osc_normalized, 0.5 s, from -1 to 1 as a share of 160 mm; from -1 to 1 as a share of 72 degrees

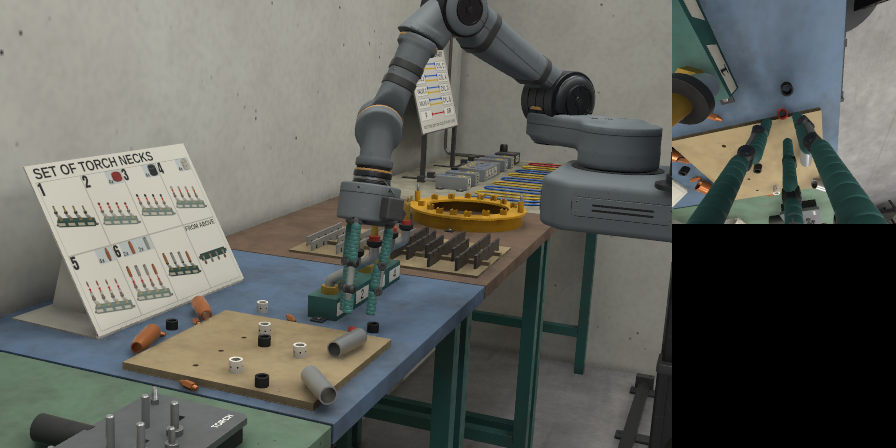R 419 284 45, 1 24 -97, -87 -48 -12, 39. Base. Camera -117 1579 475, 40 -89 -21, -91 -41 3

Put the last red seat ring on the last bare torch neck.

[0.003, 0.039, -0.144, -0.014, 0.002, 0.007, 0.40, 0.000, 0.000, 0.000]
